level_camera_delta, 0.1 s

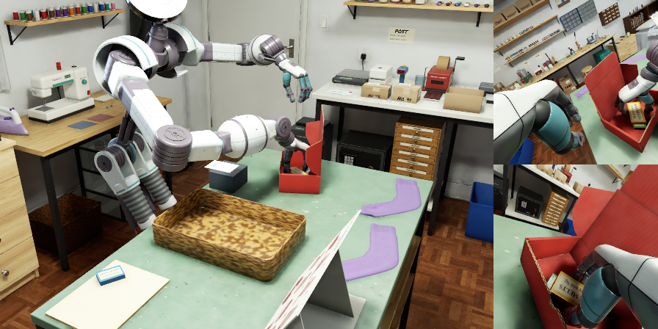R 206 804 1724, 2 100 1, 88 -2 48, 59, tips 21 16 153, 30 96 155, 6 96 155. L 215 567 1964, 10 98 -17, -83 18 53, 20, tips 21 -38 153, 30 -78 154, 6 -79 154. Base. Camera 843, 0 41 91, 100 0 0

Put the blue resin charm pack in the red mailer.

R500500500500500500519t500490500i500512500m500512500 L500500500500500500501t500500500i500500500m500500500 B500500500
